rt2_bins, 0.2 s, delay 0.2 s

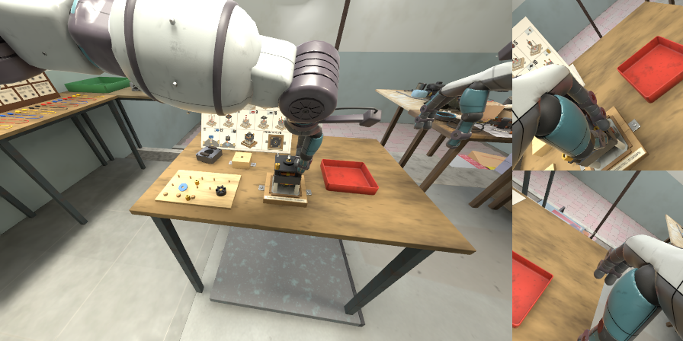R 727 -449 219, -1 0 -100, 100 -5 -1, 90, tips 22 3 153, 34 113 155, 9 113 154. L 656 -91 140, 0 2 -100, -98 20 0, 0, tips 22 -48 153, 34 -66 155, 9 -70 154. Base. Head 4 38. Camera 265 7 418, 79 6 -61, 7 -100 0

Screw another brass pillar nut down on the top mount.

0 128 128 128 128 128 128 62 128 128 128 128 128 128 128 128 128 128 129 128 128 128 75 255 128 128 128 128 128 128 128 128 128 128 128 128 128 128
